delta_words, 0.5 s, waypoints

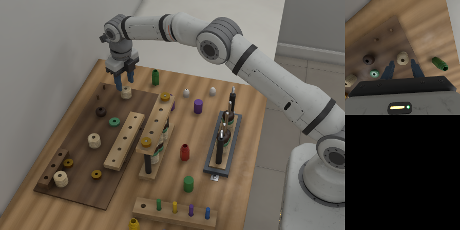R -171 1011 1119, 0 100 -1, 65 1 76, 45. Base. Camera 1082, -1 72 69, 100 1 0

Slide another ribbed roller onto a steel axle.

R down 32 tipaway 0
